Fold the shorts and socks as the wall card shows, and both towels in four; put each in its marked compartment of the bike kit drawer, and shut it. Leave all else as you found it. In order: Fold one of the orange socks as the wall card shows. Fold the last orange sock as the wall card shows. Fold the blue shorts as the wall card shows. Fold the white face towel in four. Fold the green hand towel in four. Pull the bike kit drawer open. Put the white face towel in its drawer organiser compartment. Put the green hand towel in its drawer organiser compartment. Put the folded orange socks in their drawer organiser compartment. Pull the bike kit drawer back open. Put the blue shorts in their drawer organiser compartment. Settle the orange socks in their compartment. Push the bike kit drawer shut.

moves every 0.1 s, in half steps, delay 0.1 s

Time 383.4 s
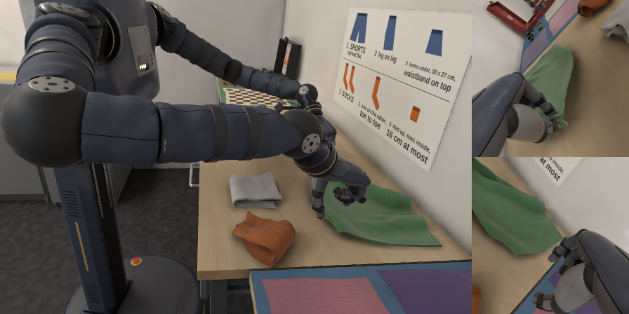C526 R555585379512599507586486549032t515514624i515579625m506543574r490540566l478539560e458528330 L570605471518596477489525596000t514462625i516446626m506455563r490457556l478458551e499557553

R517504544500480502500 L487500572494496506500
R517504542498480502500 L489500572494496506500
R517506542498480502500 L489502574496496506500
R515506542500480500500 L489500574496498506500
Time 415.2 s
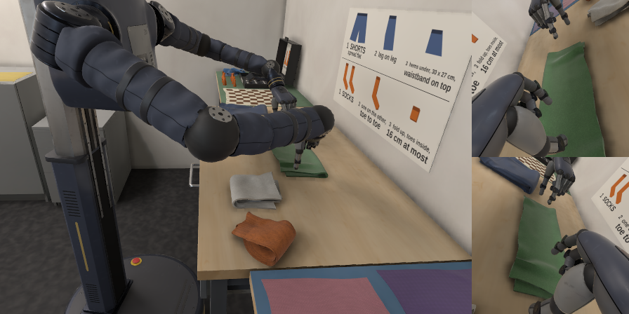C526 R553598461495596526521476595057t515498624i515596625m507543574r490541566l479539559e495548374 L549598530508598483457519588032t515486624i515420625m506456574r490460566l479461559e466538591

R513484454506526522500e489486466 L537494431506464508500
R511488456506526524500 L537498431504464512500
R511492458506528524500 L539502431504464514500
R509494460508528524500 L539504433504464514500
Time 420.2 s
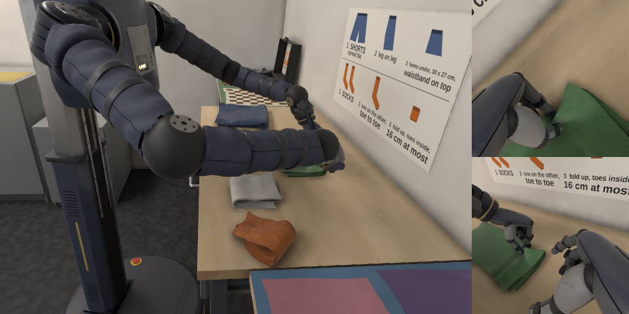C526 R558591440474570566590494542057t515498624i515596625m507543574r490541566l479539559e484546354 L571614481487598488403490521000t516468624i517451625m506456565r490460558l479460553e499558552

R502500504506504506500 L498482500500498500500m500499498l500499499
R500500508510506512500 L496466500r499499499
R498500510512508516500 L492452500500498498500l500499499e506478514
R498498512514514520500 L490452500500498498500r500499499
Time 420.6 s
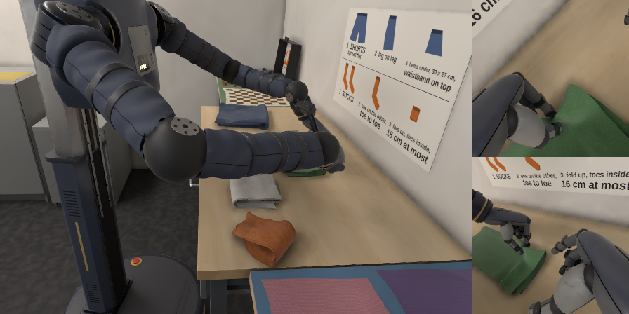C526 R558591442471564572592499538057t515498624i515596625m507543574r490541566l479539559e483547355 L570607481488599488403490520000t516468624i517451625m506455563r490458557l478459551e500556554

R498498512514518522500 L490458502r500498499
R498500510514520522500 L490464502500498500500
R498500508516522524500 L490468500
R498500506516522524500 L488472500500498498500
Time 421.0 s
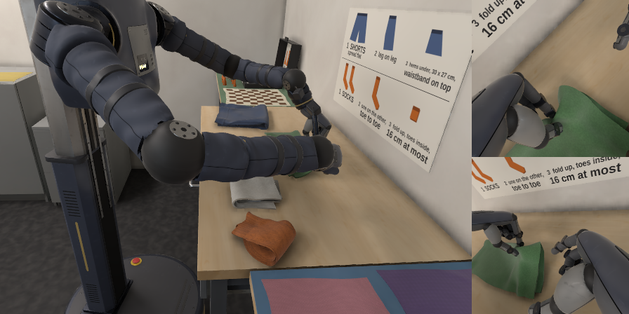C526 R558590444473552581596509526057t515498624i515596625m507543574r490541566l479539559e483548355 L568600481488599488402491519000t515468624i517451625m506455563r490457556l478459551e500553556

R496500508516520524500 L488472502
R496500510516520524500 L488472504500500498500
R496500510514522524500 L488472502500500498500
R498500510514522524500 L486470502
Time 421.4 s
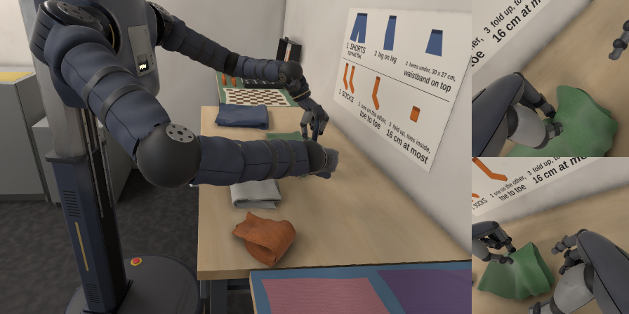C526 R557590447478537591596524513057t515498624i515596625m507543574r490541566l479539559e481549354 L566594482490599488402492518000t515467624i517451625m506455563r490457556l478459551e499552558

R496498512514520524500e504484496 L486466502500498498500
R496498514510514516500e508484500 L486462502
R498496518 L484458502498498498500
R498496520 L482458502498498496500
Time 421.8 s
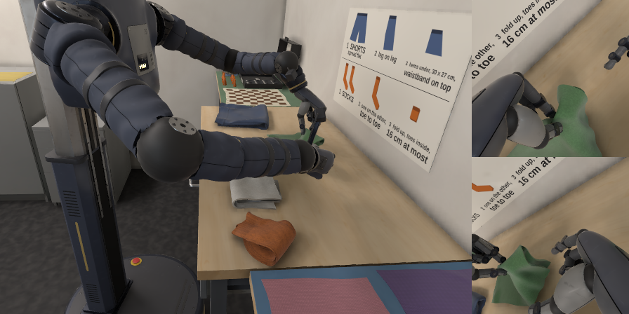C526 R557589450486526596593537504057t515498624i515596625m507543574r490541566l479539559e482546353 L563586482492599488402494517000t515467624i517451625m506455563r490457556l478459551e499549560

R498494518 L482458502500498496500
R498496514 L486466502500498498500
R498498510 L490474502
R500498506 L494486500
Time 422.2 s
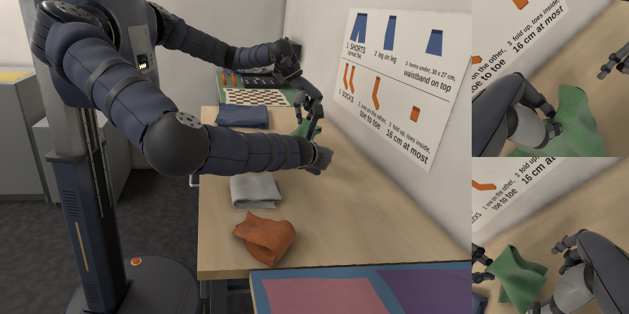C526 R557588453486526596593537504057t515498624i515596625m507543574r490541566l479539559e484545354 L559578483494599487401496515000t515467624i517451625m506455563r490457556l478459551e499547562

hold
hold
hold
hold
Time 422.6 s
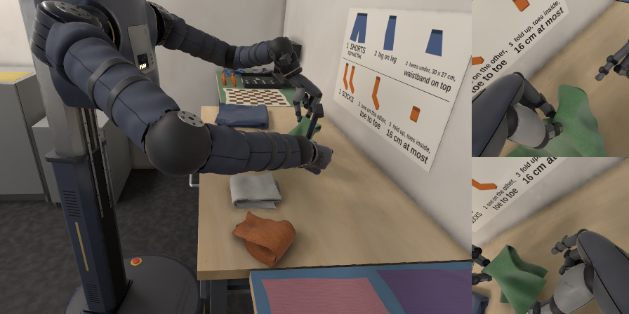C526 R557588454486526595593537504057t515498624i515596625m507543574r490541566l479539559e484544355 L559577483494599487401496515000t515467624i517451625m506455563r490457556l478459551e499546563

hold
hold
hold
hold
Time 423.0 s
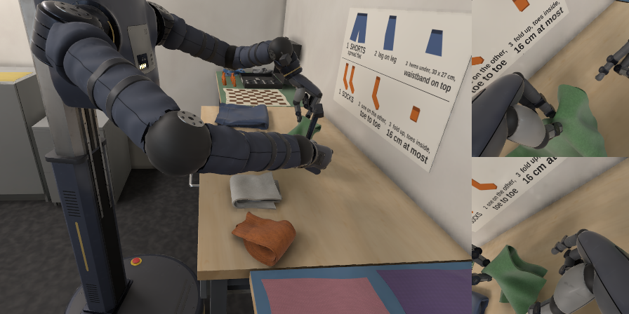C526 R557588454486526595593537504057t515498624i515596625m507543574r490541566l479539559e484544355 L559577483494599487401496515000t515467624i517451625m506455563r490457556l478459551e499546563

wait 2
R506498502502498496500
R512498504506494492500
R518500506508488488500
R522500508510486484500
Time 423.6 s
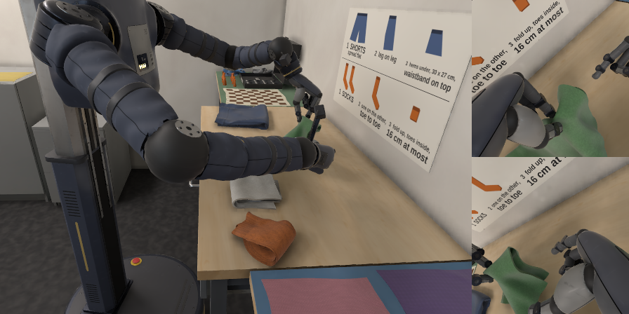C526 R559588454484524596594533508057t515498624i515596625m507543574r490541566l479539559e484548356 L559577483494599487401496515000t515467624i517451625m506455563r490457556l478459551e499546563

R520498512512486482500
R514500516512486482500
R510500518512486482500
R508500520512486482500
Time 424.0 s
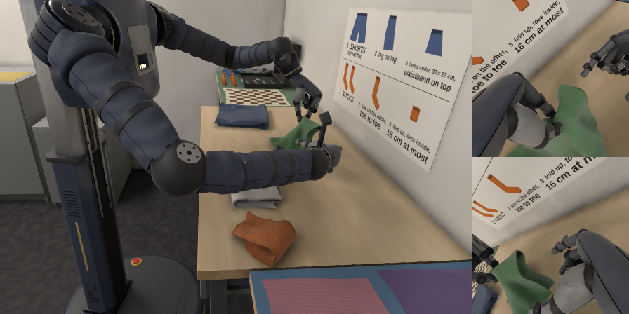C526 R563587457476519595596519521057t515498624i515596625m507543574r490541566l479539559e482560365 L559577483494599487401496515000t515467624i517451625m506455563r490457556l478459551e499546563

R506500522512488484500
R502502524510490486500
R496502530506494490500
R491504536
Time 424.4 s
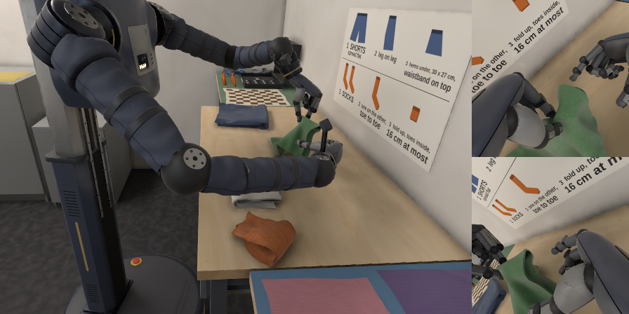C526 R563587462469515594595506530057t515498624i515596625m507543574r490541566l479539559e484566375 L559577483494599487401496515000t515467624i517451625m506455563r490457556l478459551e499546563

R489506538
R487506538
R486506532
R488504524
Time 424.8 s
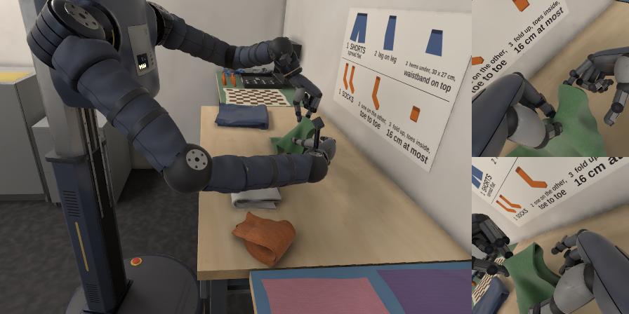C526 R561588470469515594595505531057t515498624i515596625m507543574r490541566l479539559e484568380 L559577483494599487401496515000t515467624i517451625m506455563r490457556l478459551e499546563

R494502512
hold
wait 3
Rt500506500i500495500
hold
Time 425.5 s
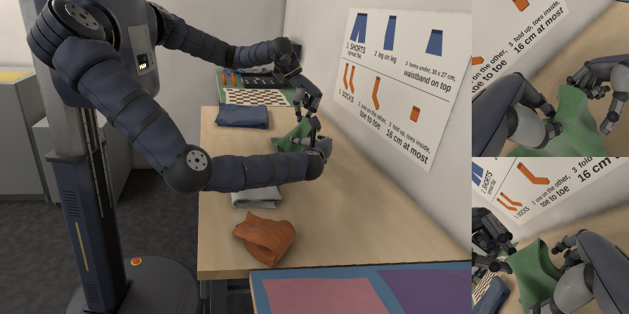C526 R560589472469515594595505530057t515498624i515596625m507543574r490541566l479539559e483569381 L559577483494599487401496515000t515467624i517451625m506455563r490457556l478459551e499546563

Ri500495500
Rt500505500i500495500
R498500500t500505500i500495500
Rt500505500i500495500
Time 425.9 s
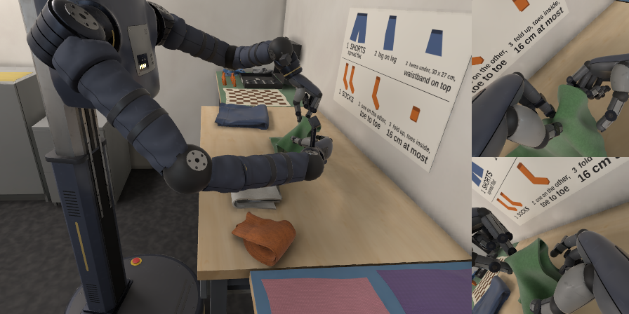C526 R560589472469515594595505530046t515505624i515589625m507543574r490541566l479539559e483569381 L559577483494599487401496515000t515467624i517451625m506455563r490457556l478459551e499546563

Rt500505500i500495500
Rt500504500i500495500
Rt500504500i500495500
Rt500504500i500495500
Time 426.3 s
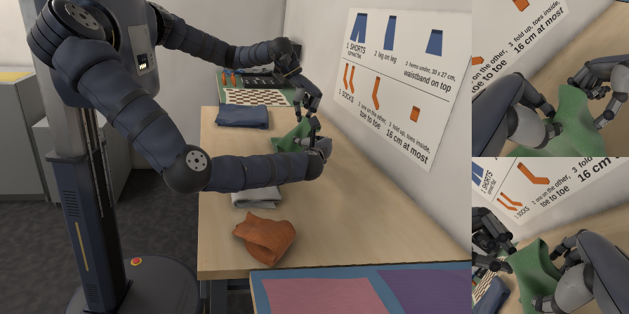C526 R560589472469515594595505530037t515511624i515582625m507543574r490541566l479539559e483569381 L559577483494599487401496515000t515467624i517451625m506455563r490457556l478459551e499546563

Ri500495500
Rt500503500i500495500
Rt500504500i500495500
Rt500504500i500495500
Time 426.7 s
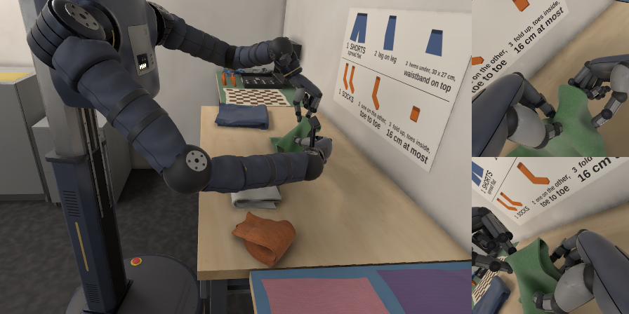C526 R560589472469515594595505530029t515515624i515575625m507543574r490541566l479539559e483569381 L559577483494599487401496515000t515467624i517451625m506455563r490457556l478459551e499546563

Rt500504500i500495500
Rt500504500i500495500
Rt500504500i500495500
Rt500504500i500495500
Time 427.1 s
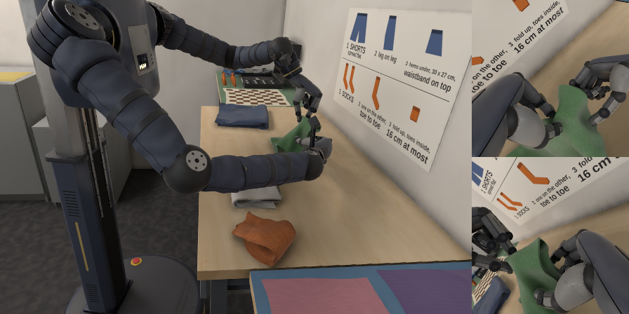C526 R560589472469515594595505530023t515519624i515570625m507543574r490541566l479539559e483569381 L559577483494599487401496515000t515467624i517451625m506455563r490457556l478459551e499546563

Rt500504500i500495500
Rt500504500i500495500
Rt500504500i500495500
Rt499505500i500495500
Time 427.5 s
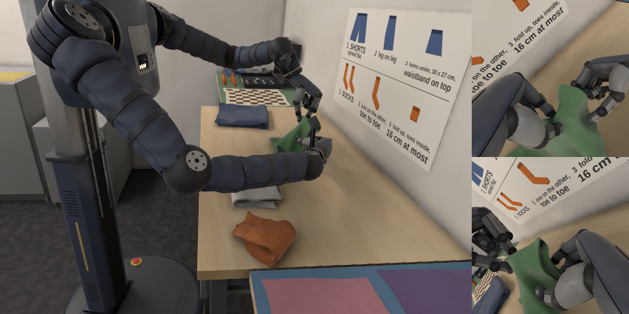C526 R560589472469515594595505530014t515524624i515563626m507543574r490541566l479539559e483569381 L559577483494599487401496515000t515467624i517451625m506455563r490457556l478459551e499546563

Rt500505500i501494500
Rt500505500i501494500
Rt500505500i501494500
Rt500505500i500494500
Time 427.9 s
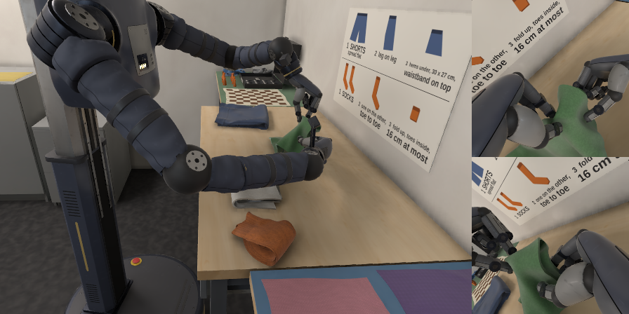C526 R560589472469515594595505530006t515530624i516557626m507543574r490541566l479539559e483569381 L559577483494599487401496515000t515467624i517451625m506455563r490457556l478459551e499546563

Rt500505500i501494500
Rt500505500i501494499
Rt500506500i501493498
Rt500507499
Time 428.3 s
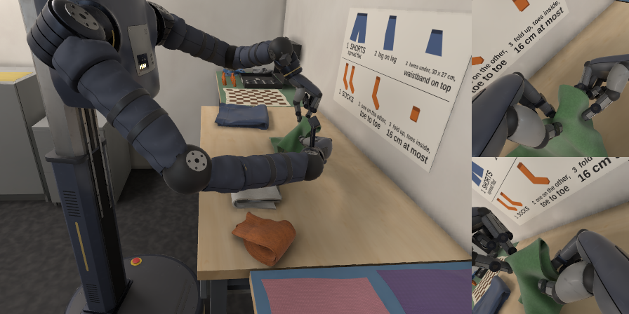C526 R560589472469515594595505530000t515533625i517553626m507543574r490541566l479539559e483569381 L559577483494599487401496515000t515467624i517451625m506455563r490457556l478459551e499546563

Rt500506498
Rt501517494i503483493m500500498r500500498l500500499
Rt503527489i506473487m500500497r500500497l500500497
Rt504533486i507468483m500500497
Rm500500497r500500497l501500497
Rm500500497r500500497
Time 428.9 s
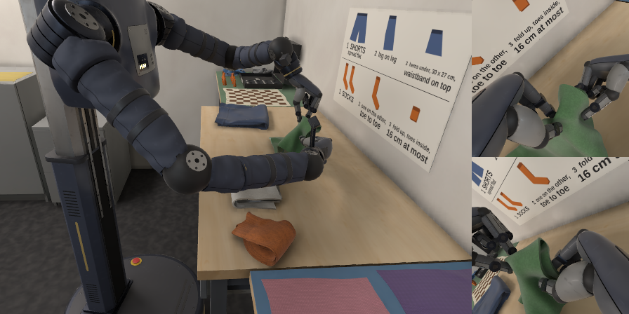C526 R560589472469515594595505530000t515535625i517552626m507543572r490541563l479539557e483569381 L559577483494599487401496515000t515467624i517451625m506455563r490457556l478459551e499546563

Rm500500497l501501498
Rm500500497r500500497l500500498e504494496
R498500500m500500497l500500498
Rm500500497r500501497l500500498
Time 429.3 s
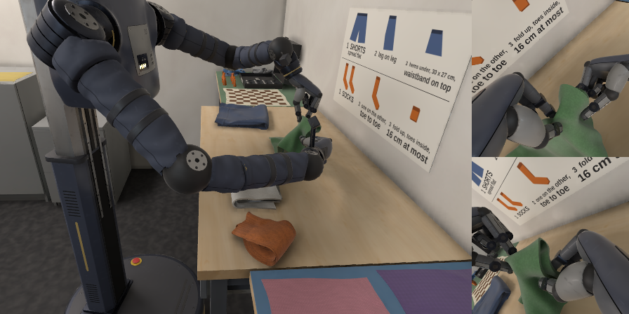C526 R560589472469515594595505530000t515536625i517552626m507543568r490541560l479540554e483569380 L559577483494599487401496515000t515467624i517451625m506455563r490457556l478459551e499546563

Rm500500497r500501497l500501498
R498500500
Rm500501498r500501498l500501499
R498500500l500501499
